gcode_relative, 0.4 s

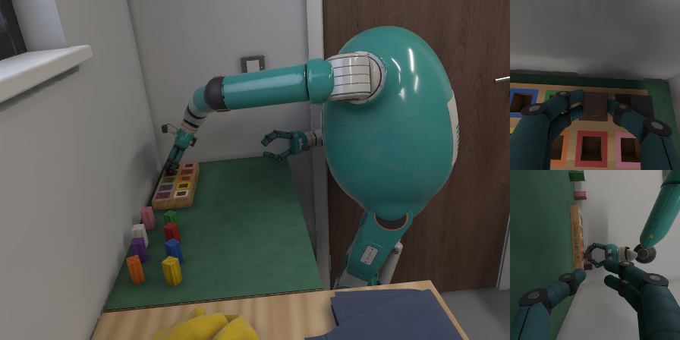R 366 -29 887, 75 66 2, -2 -1 100, 23, tips 0 -20 146, 12 19 147, -12 20 147. L 671 133 867, 51 24 -83, 43 -90 1, 23, tips 0 20 145, 12 -20 146, -12 -19 146. Base. Camera -184 1209 1415, 40 -82 -41, -91 -40 -10

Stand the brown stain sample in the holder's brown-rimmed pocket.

T1 G91 G1 X0.0 Y0.0 Z0.0 A0.0 B0.0 C0.0 S22.9
T2 G91 G1 X0.0 Y-0.1 Z3.3 A0.0 B0.0 C0.0 S25.2
T2 M100 (thumb) 0.0 14.3 4.4
T2 M100 (index) 0.0 -10.9 2.7
T2 M100 (middle) 0.0 -11.0 2.6
